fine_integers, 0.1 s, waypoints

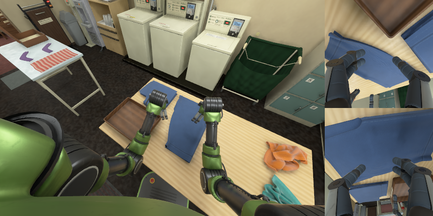R 559 -113 935, 0 22 -97, -94 32 8, 61, tips 0 -40 146, 12 39 147, -12 39 147. L 534 105 928, -3 -19 -98, 94 32 -9, 62, tips 0 40 145, 12 -39 146, -12 -39 146. Base. Head 14 54. Camera 115 7 1604, 56 15 -82, 25 -97 -1
55928,-11308,93467,-17379,24484,2793,6144,0,-3970,14572,1152,3869,14673,-1152,3899,14655,53431,10451,92827,17682,24765,-2662,6171,0,4010,14541,1152,-3864,14637,-1152,-3877,14637,0,0,0,2487,9504

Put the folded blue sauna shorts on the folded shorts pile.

54350,-14140,93231,-20547,23585,558,6202,0,-3984,14571,1151,3925,14672,-1152,3987,14650,54007,12482,93275,20659,23620,-369,6228,0,4038,14543,1151,-3901,14640,-1152,-3913,14640,41,50,6,2510,9502
